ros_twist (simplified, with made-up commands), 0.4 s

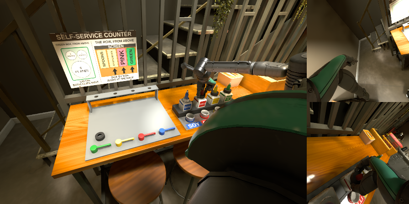R 323 -708 115, -1 -1 -100, 1 -100 1, 38, tips 15 17 124, 23 69 126, 7 72 125, -10 42 56, -22 42 51. L 327 375 537, 0 0 -100, -100 0 0, 96, tips 15 12 123, 21 -106 124, 4 -106 125, -13 -107 122, -28 -104 102. Base. Head -45 36. Camera 69 -62 524, 57 -57 -59, -71 -71 1

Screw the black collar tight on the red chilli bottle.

right_twist: {linear: {x: 0.000, y: 0.005, z: -0.002}, angular: {x: 0.01, y: 0.01, z: 1.67}}
right_gripper: {position: 0.049}
right_thumb: {thumb_x: 0.000, thumb_y: -0.006, thumb_z: 0.000}
right_index: {index_x: -0.001, index_y: 0.019, index_z: 0.000}
right_middle: {middle_x: 0.000, middle_y: 0.015, middle_z: 0.000}
right_ring: {ring_x: 0.002, ring_y: -0.002, ring_z: 0.009}
right_little: {little_x: -0.001, little_y: -0.006, little_z: 0.013}
left_twist: {linear: {x: 0.000, y: 0.000, z: 0.000}, angular: {x: 0.00, y: 0.00, z: 0.00}}
left_gripper: {position: 0.096}
left_thumb: {thumb_x: 0.000, thumb_y: 0.000, thumb_z: 0.000}
left_index: {index_x: 0.000, index_y: 0.000, index_z: 0.000}
left_middle: {middle_x: 0.000, middle_y: 0.000, middle_z: 0.000}
left_ring: {ring_x: 0.000, ring_y: 0.000, ring_z: 0.000}
left_little: {little_x: 0.000, little_y: 0.000, little_z: 0.000}
cmd_vel: {linear: {x: 0.000, y: 0.000}, angular: {z: 0.000}}
head: {pan: 0.00, tilt: 0.00}
